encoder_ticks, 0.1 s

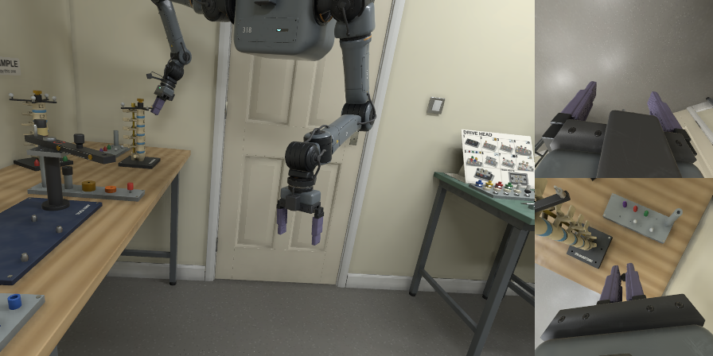R joints -10 108 -111 108 54 -3 -79, 15 -639 1030, 40 -14 -91, -29 -96 1, 13. L joints -26 7 0 106 -1 -80 1, 272 301 841, 0 11 -99, -5 -99 -11, 94. Torso joints 615. Base. Camera 961 623 1213, -81 -51 -29, -56 82 11
1934,3274,790,3271,2664,2011,1149,13,1754,2125,2053,3254,2032,1136,2060,94,615,0,0,2048

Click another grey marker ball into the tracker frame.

1925,3368,855,3339,2605,2047,1142,0,1754,2125,2053,3255,2032,1136,2059,94,615,0,0,2048
